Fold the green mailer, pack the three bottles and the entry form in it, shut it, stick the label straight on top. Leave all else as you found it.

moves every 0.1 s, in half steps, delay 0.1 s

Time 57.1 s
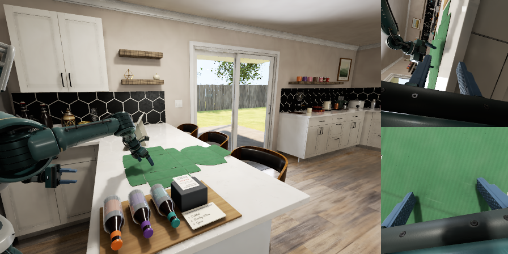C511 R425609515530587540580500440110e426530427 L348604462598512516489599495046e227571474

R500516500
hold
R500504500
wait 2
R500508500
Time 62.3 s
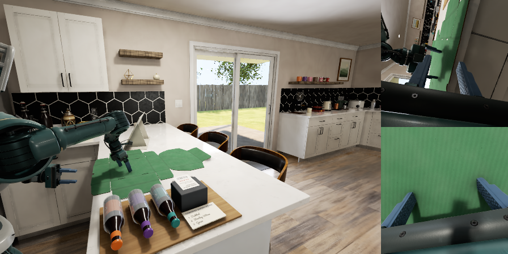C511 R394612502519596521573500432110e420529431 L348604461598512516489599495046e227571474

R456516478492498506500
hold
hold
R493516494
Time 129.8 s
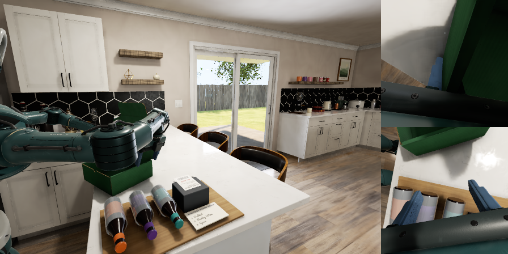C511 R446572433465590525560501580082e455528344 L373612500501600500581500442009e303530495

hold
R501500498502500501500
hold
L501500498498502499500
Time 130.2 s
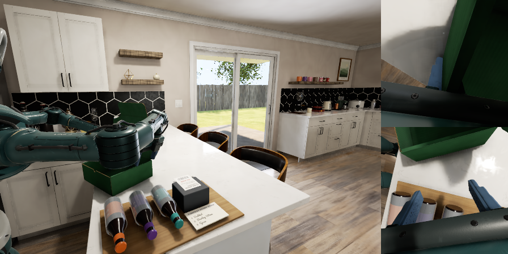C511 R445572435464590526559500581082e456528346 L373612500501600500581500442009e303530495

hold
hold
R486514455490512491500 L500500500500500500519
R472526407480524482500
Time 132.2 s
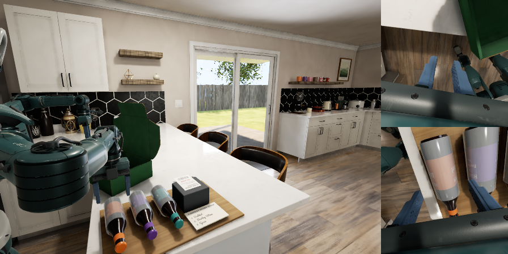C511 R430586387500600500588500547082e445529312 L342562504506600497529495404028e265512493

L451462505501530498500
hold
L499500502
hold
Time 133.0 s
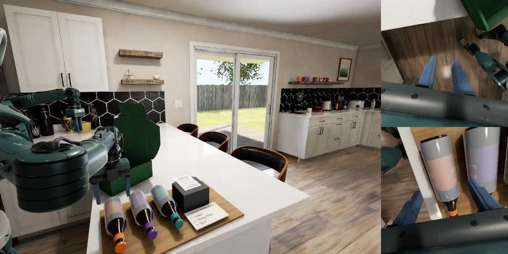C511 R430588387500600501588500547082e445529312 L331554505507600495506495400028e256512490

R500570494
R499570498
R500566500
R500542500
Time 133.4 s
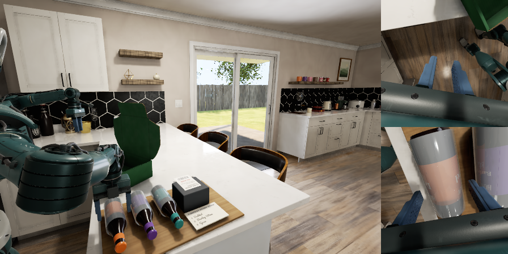C511 R430603386500600500588500547082e445531314 L332554505507600495506495400028e256512490

hold
hold
R500498500500500500460
R500500500500500500460
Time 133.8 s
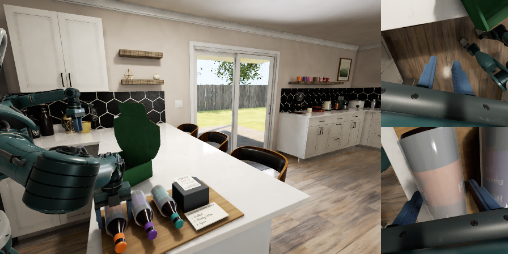C511 R430609386500600500588500547082e446532315 L332554505507600495506495400028e256512490

R500500500500500500460
R500500500500500500460
R500500500500500500490
R500500500500500500490
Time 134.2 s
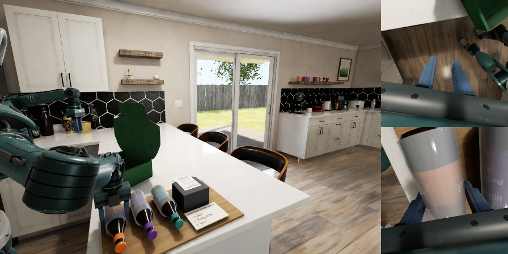C511 R430609386500600500588500547064e446532315 L332554505507600495506495400028e256512490

R500500500500500500490
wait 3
R500494500
R500464500
R499428502
R499408502
R500410500
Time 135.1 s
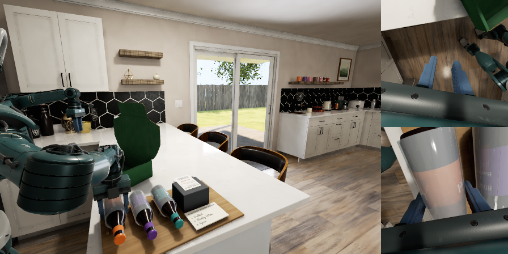C511 R430599386500600500588500547064e445531313 L332554505507600495506495400028e256512490

R500442500
hold
hold
R499498502
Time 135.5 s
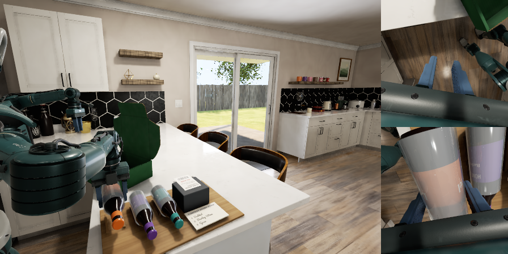C511 R430590386500600500588500547064e444529311 L332554505507600495506495400028e256512490

hold
hold
R498472531500494500500
R495452565500488500500
R490460597500482500500
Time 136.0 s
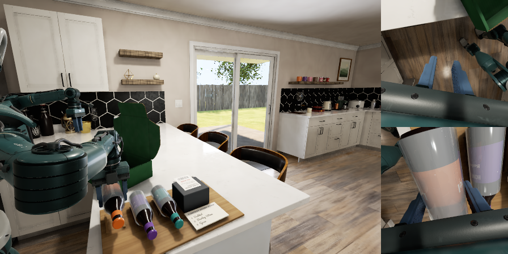C511 R430588388500600500588500548064e445529314 L332553505507600495506495400028e256512490

R488482611500480500500
R486494617500478500500
R486494619502478501500
R486494619502478499500e512496624
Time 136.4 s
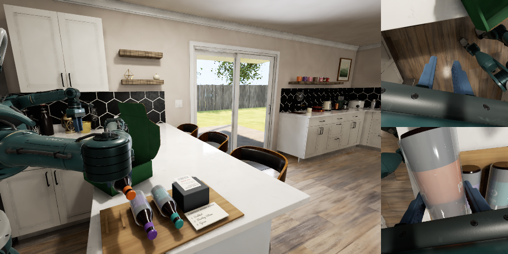C511 R427583409500600499580501560064e455531339 L332554505507600495506495400028e256512490

R488494617502478499500
R488494619502478501500
R488494619502478501500
R482494617502480499500
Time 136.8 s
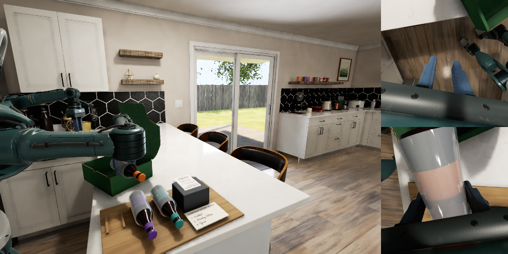C511 R424582434499600500569501572064e455531365 L332554505507600495506495400028e256512490

R474494615505482497500
R461494612508488494500
R448496606510494492500e454490593
R437496601513498491500
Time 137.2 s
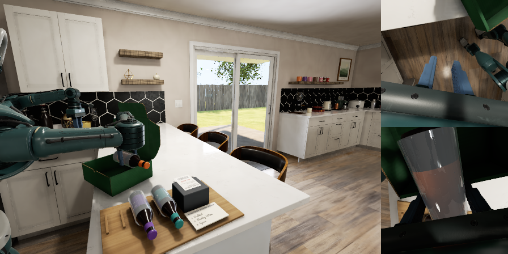C511 R417582458501600501560498580064e447531388 L332554505507600495506495400028e256512490

R434496598513500491500
R432496597513500491500
R435504594515500492500
R450534582515500490500
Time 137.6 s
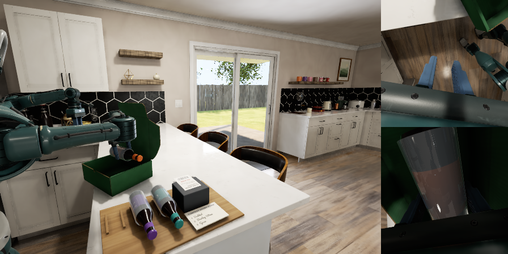C511 R403582478507599509559489580064e434530406 L332554505507600495506495400028e256513490

R473564561516500488500e454528537
R492580535513500491500e477532514
R503578513510500494500
R505580504
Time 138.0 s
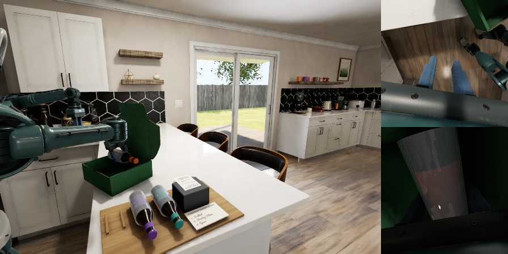C511 R395593492514597518558477578064e424535415 L332554505507600495506495400028e256512490

R505574504502500499500
R511550511502498499500
R516522517
R513504514
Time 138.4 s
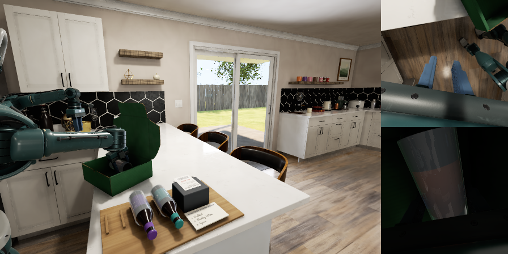C511 R396609493515597520557475578064e422543415 L332554505507600495506495400028e256512490

R505500504
hold
hold
R507498496
R514496494
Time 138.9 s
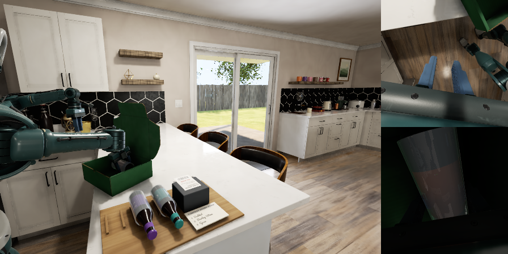C511 R398609495515597521557474578064e421544415 L332554505507600495506495400028e256512490

R517498492
R514500494
R507500496
hold
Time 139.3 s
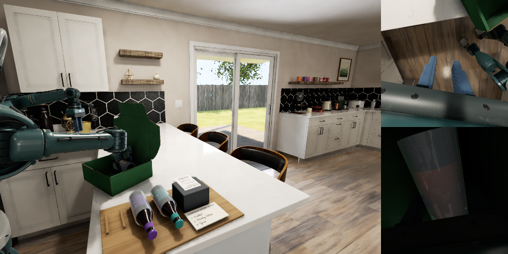C511 R401609494515597522557474578064e423544414 L332554505507600495506495400028e256512490

hold
R501504498498502499510
R500502500498500499509
R500502500
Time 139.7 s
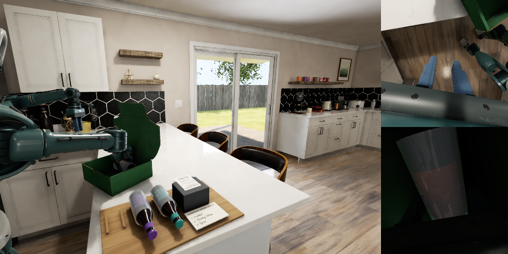C511 R401609494515597521557474578070e423544414 L332554505507600495506495400028e256512490

R500500500500500500500
hold
hold
R495474495
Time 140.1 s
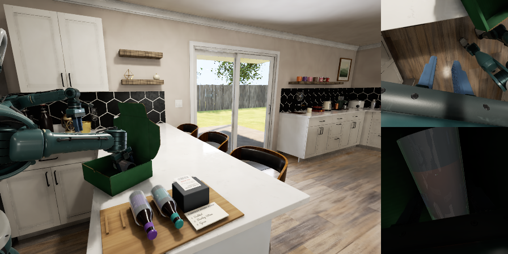C511 R401610494515597521557474578073e423544414 L332554505507600495506495400028e256512490

R488428484e518456497
R481392472492500506500
R474384458482500514500
R492408440477500516500
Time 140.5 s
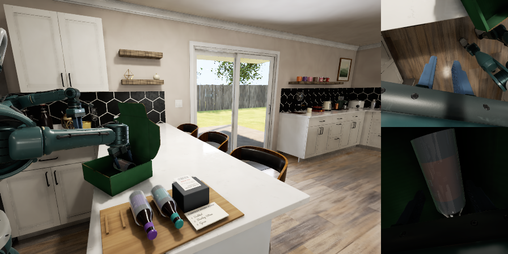C511 R399597490514597519558476578073e426537413 L332554505507600495506495400028e256512490

R529442419479500515500
R562472405485502510500
R577488401490500508500e574494413
R581496402492500506500e570492403
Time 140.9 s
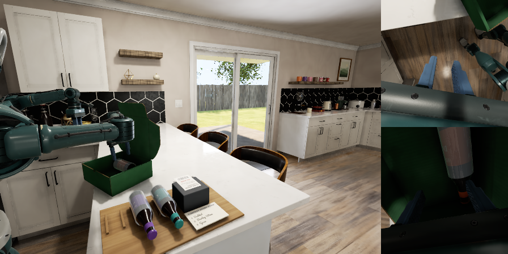C511 R403583475504600506559493580073e436531404 L332554505507600495506495400028e256512490

R583498403495500505500
R581498402495502505500
R578498399495504505500
R569502394495510503509
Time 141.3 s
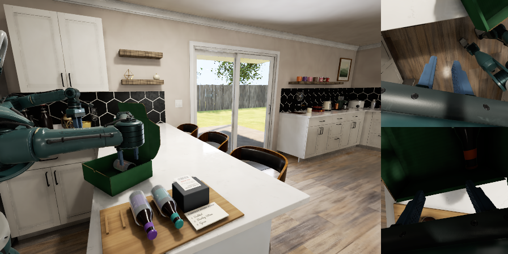C511 R421582455501600503560497580073e449531384 L332554505507600495506495400028e256513490

R559504392496518501500
R552508388498524501500e516496382
R548508387498528499500
R546508386498528499500
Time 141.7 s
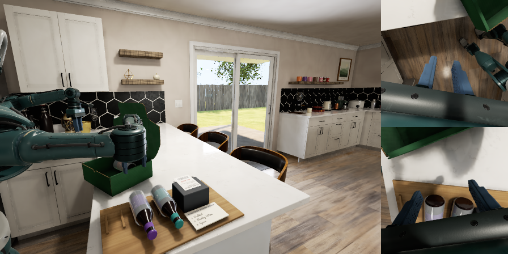C511 R435583433500600501568500573082e455531360 L332554505507600495506495400028e256512490

R546512386498528499500
R546508386500530500500
R547508384500530500500
R535506410499522502500
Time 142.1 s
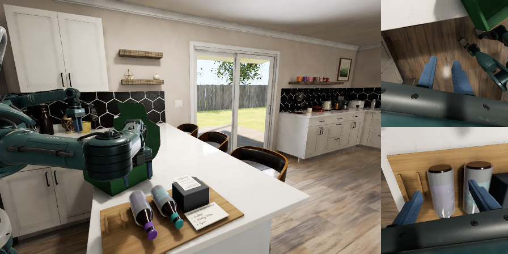C511 R445585409500600501582499557082e453530333 L332554505507600495506495400028e256512490

R517504455498510501500
hold
hold
hold
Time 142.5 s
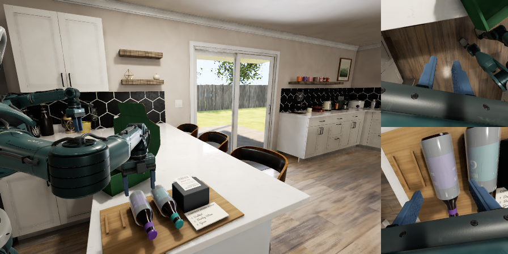C511 R450586397500600500588500548082e449529321 L332554505507600495506495400028e256512490

R499528498
R499558498
R497572497
R498570499
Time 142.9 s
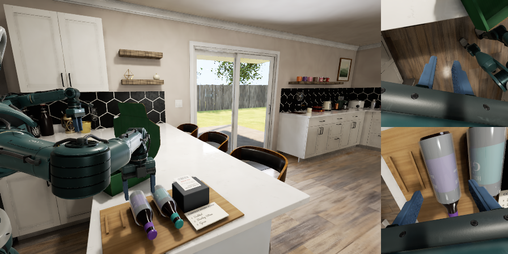C511 R450592397500600500588501548082e449530322 L332554505507600495506495400028e256512490

R498570499
R498566499
R499542498
hold
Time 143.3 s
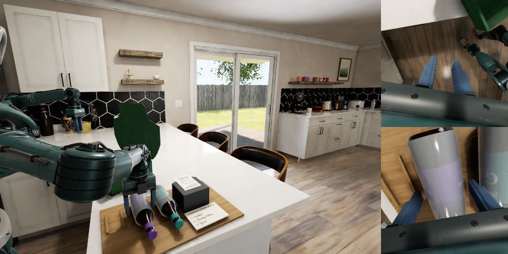C511 R449607397500600500588501548082e450534324 L332554505507600495506495400028e256511490

R500500500
R500500500500500500460
R502500501500500500460
R500500500500500500460
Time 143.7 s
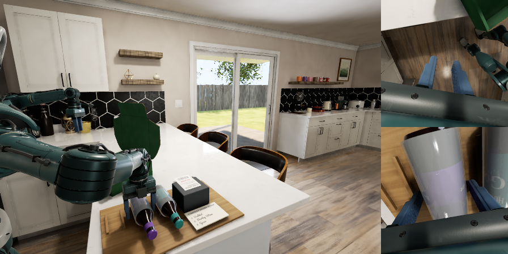C511 R449609397500600500588500548081e450534324 L332554505507600495506495400028e256511490

R500498500500500500460
R498500499500500500460
R498500499500500500490
R498500499500500500490
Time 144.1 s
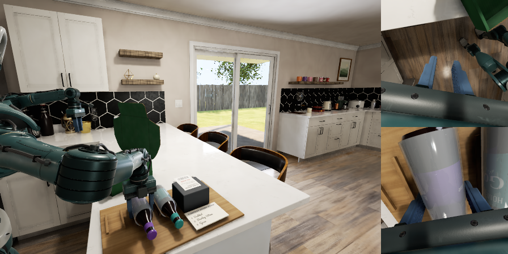C511 R450609397500600500588500548064e450534324 L332554505507600495506495400028e256512490

R498500499500500500490
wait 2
R500494500
R500464500
R501428502
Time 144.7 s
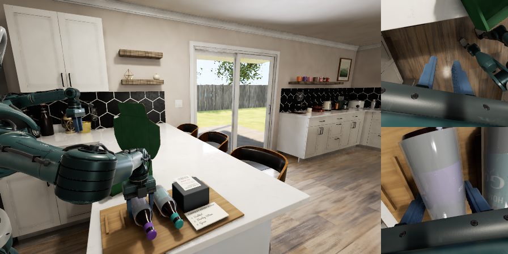C511 R449609397500600500588500548064e450534324 L332554505507600495506495400028e256512490

R501406504
R499408502
R500440500
hold
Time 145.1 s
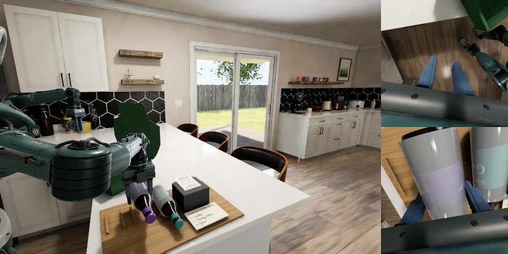C511 R449592397500600500588500548064e449531321 L332554505507600495506495400028e256511490

hold
hold
R486472529500494500500
R471452560500486500500e525496561
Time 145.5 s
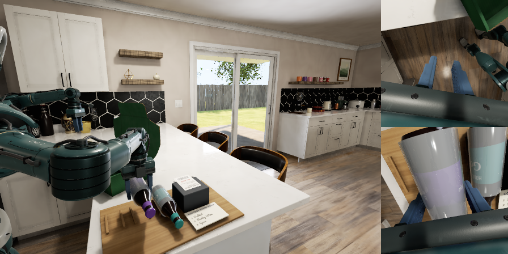C511 R450590397500600500588500548064e449530321 L332554505507600495506495400028e256511490

R457458588502480501500e529498589
R451480601500476500500e528504607
R446492605500474500500e522508616
R445492607502474501500e511508617
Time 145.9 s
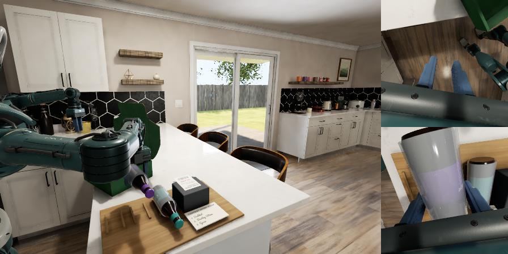C511 R441583413500600500581500559064e454531338 L332554505507600495506495400028e256512490

R445492607502476501500e503504617
R444494605502476501500e492502618
R444494605502476499500e483502616
R438490603502478501500e472500615
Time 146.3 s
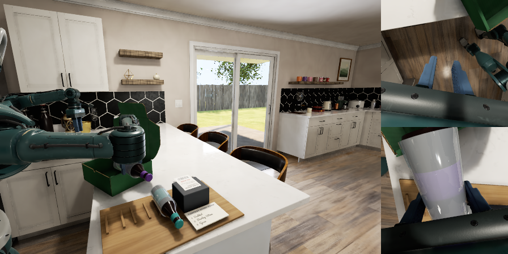C511 R429583435500600499568501573064e455532364 L332554505507600495506495400028e256512490

R429498592500484500500e466500607
R419496583502490501500e460500599
R412498577502496499500e452498597
R407498574e445500593
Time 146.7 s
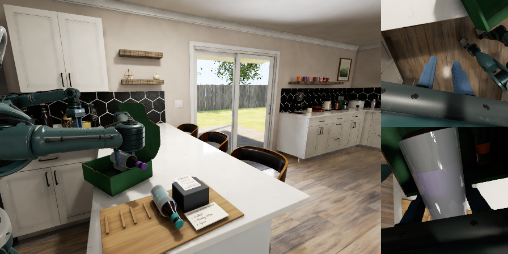C511 R414582454500600499559501581064e448532387 L332554505507600495506495400028e256511490

R406498571e438498591
R408504570e434502581
R426532556e444514559
R448564538
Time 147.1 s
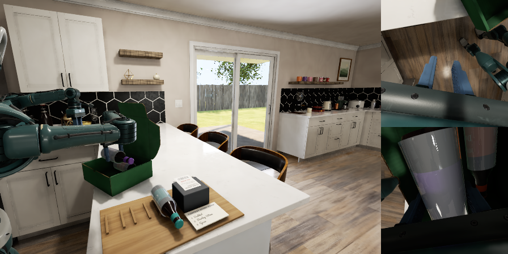C511 R394583469500600499559500581064e435532406 L332554505507600495506495400028e256512490

R474582518
R493582504
R502580499
R504574499
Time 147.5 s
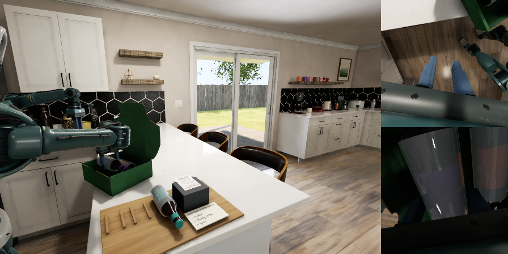C511 R386598474500600500559500581064e428540411 L332554505507600495506495400028e256511490

R513548514
R523518529
R527500537
R526500534
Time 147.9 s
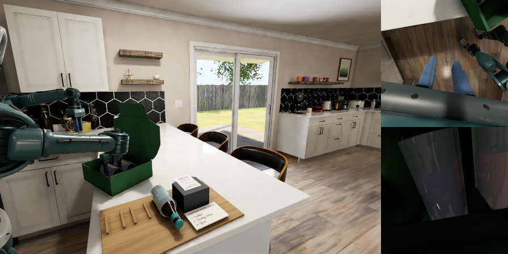C511 R389609477500600500559500581064e425546411 L332554505507600495506495400028e256511490

R518500524
hold
hold
hold
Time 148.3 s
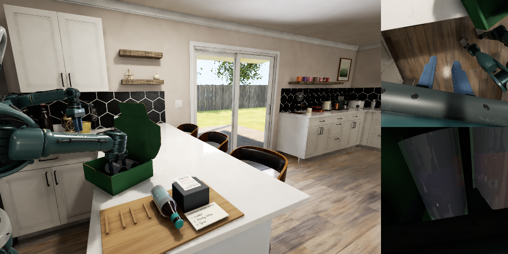C511 R392609482500600500559500581064e423546413 L332554505507600495506495400028e256511490

R502502501500500500510
R502502501500500500509
hold
hold
